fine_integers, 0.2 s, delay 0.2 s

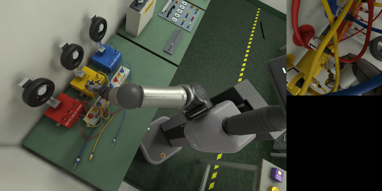R 397 -542 107, -20 -90 -39, 98 -21 -3, 11, tips 14 23 90, 14 57 91, 5 36 62, -9 34 55. Base. Camera 428 -128 891, -31 -24 -92, -86 48 17
39659,-54248,10711,16710,13833,-11389,1115,1427,2280,9047,1438,5679,9145,532,3632,6217,-866,3357,5489,0,0,0

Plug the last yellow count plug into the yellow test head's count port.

40127,-52467,16194,16987,13867,-11082,1154,1393,2245,9050,1409,5730,9126,533,3630,6199,-868,3370,5463,-7,4,2
